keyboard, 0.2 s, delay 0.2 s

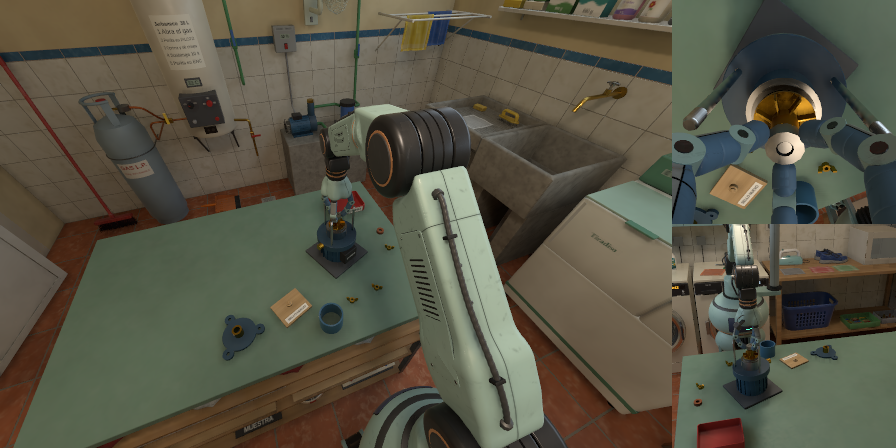R 2 552 590, 0 100 0, 76 0 -65, 25, tips 0 -20 146, 18 10 147, -18 11 146. Base. Camera 1573, 0 71 70, 100 0 0

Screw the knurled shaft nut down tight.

> r1 q25 z13 index 0 -1 0 middle 1 -1 0
